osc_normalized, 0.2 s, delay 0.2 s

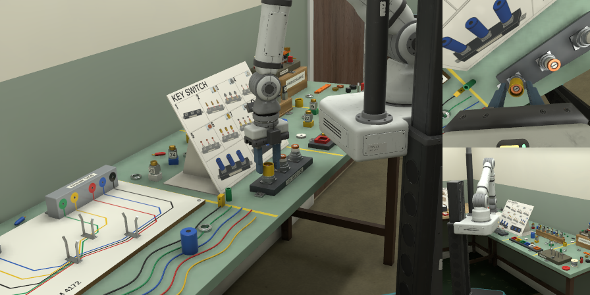R 50 390 65, 0 -1 -100, 29 -96 1, 42. Base. Camera -1386 771 683, 92 -16 -35, -20 -98 -6

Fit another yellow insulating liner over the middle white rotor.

[0.071, 0.026, 0.237, 0.000, 0.000, -0.020, 0.23, 0.000, 0.000, 0.000]
